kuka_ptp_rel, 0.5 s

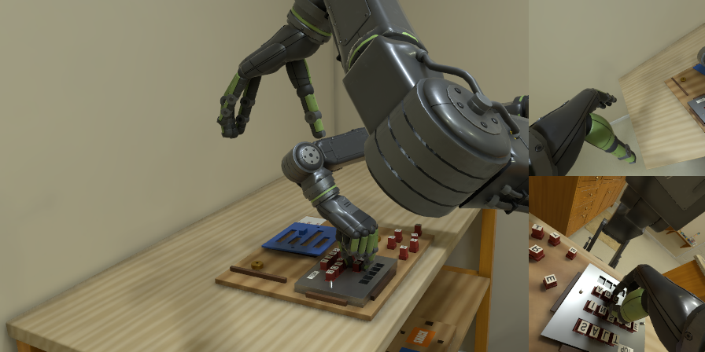R joints 79 15 -87 73 115 -101 -109, 410 -38 47, -2 -1 -100, -98 17 1, 7, tips 16 31 124, 16 61 126, 7 45 63, -10 43 56, -22 42 51. L joints 116 58 -73 109 -93 100 -130, 442 254 369, 0 0 -100, -100 0 0, 96, tips 15 12 123, 21 -106 124, 4 -106 125, -13 -107 122, -28 -104 102. Torso joints 421. Base. Camera 147 936 515, 40 -87 -27, -91 -41 -5

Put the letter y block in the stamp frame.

R: PTP_REL {A1 1.42, A2 2.51, A3 1.51, A4 3.93, A5 1.44, A6 -1.33, A7 2.36}
R: GRIP(8.7)
R: SET_index({index_x -0.4, index_y 3.0, index_z 0.0})
R: SET_middle({middle_x 0.0, middle_y -0.5, middle_z 4.1})
R: SET_ring({ring_x 0.7, ring_y -1.7, ring_z 4.3})
R: SET_little({little_x 0.5, little_y -2.5, little_z 3.7})
L: PTP_REL {A1 0.05, A2 -0.01, A3 0.02, A4 0.07, A5 0.03, A6 0.04, A7 0.07}
